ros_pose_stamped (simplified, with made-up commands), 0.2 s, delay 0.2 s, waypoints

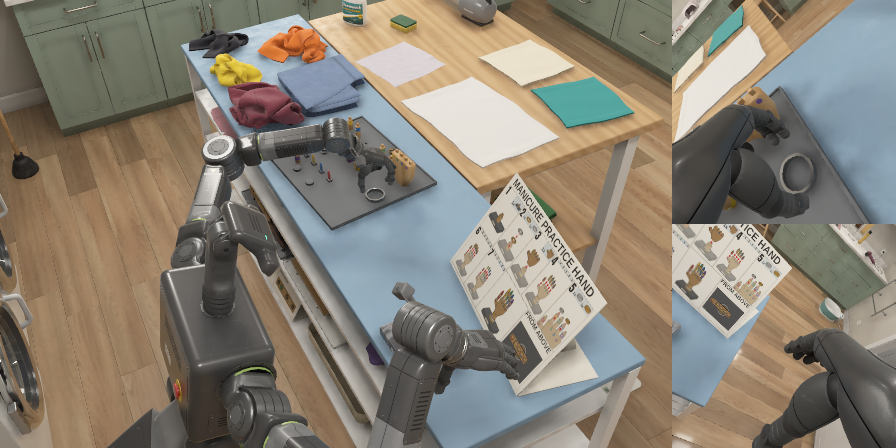R 412 -400 322, 0 0 -100, 100 0 0, 96, tips 15 -12 123, 21 106 124, 4 106 125, -13 107 122, -28 104 102. L 623 402 69, 0 0 -100, -100 -3 0, 67, tips 15 -6 124, 24 -88 126, 6 -88 125, -10 -41 66, -22 -39 59. Base. Camera -13 -940 1296, 26 69 -68, 92 -40 -5
right_pose: {position: {x: 0.4117, y: -0.3998, z: 0.3223}, orientation: {x: -0.707, y: -0.707, z: 0.001, w: 0.001}}
right_gripper: {position: 0.0960}
right_thumb: {thumb_x: 0.0150, thumb_y: -0.0120, thumb_z: 0.1231}
right_index: {index_x: 0.0211, index_y: 0.1056, index_z: 0.1242}
right_middle: {middle_x: 0.0040, middle_y: 0.1063, middle_z: 0.1253}
right_ring: {ring_x: -0.0125, ring_y: 0.1067, ring_z: 0.1216}
right_little: {little_x: -0.0281, little_y: 0.1043, little_z: 0.1022}
left_pose: {position: {x: 0.6229, y: 0.4018, z: 0.0691}, orientation: {x: 0.717, y: -0.697, z: 0.003, w: 0.001}}
left_gripper: {position: 0.0674}
left_thumb: {thumb_x: 0.0152, thumb_y: -0.0056, thumb_z: 0.1245}
left_index: {index_x: 0.0239, index_y: -0.0882, index_z: 0.1257}
left_middle: {middle_x: 0.0058, middle_y: -0.0878, middle_z: 0.1250}
left_ring: {ring_x: -0.0101, ring_y: -0.0405, ring_z: 0.0659}
left_little: {little_x: -0.0217, little_y: -0.0391, little_z: 0.0594}
base: {forward: 0.0000, left: 0.0000, turn_left: 0.000}

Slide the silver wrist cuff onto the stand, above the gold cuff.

right_pose: {position: {x: 0.4117, y: -0.4003, z: 0.3223}, orientation: {x: -0.707, y: -0.707, z: 0.001, w: 0.001}}
left_pose: {position: {x: 0.6280, y: 0.4184, z: 0.0523}, orientation: {x: 0.716, y: -0.698, z: 0.004, w: -0.003}}
left_gripper: {position: 0.0683}
left_thumb: {thumb_x: 0.0145, thumb_y: -0.0054, thumb_z: 0.1245}
left_index: {index_x: 0.0239, index_y: -0.0884, index_z: 0.1257}
left_middle: {middle_x: 0.0058, middle_y: -0.0880, middle_z: 0.1250}
left_ring: {ring_x: -0.0102, ring_y: -0.0407, ring_z: 0.0655}
left_little: {little_x: -0.0215, little_y: -0.0390, little_z: 0.0594}
base: {forward: -0.0003, left: 0.0002, turn_left: 0.000}
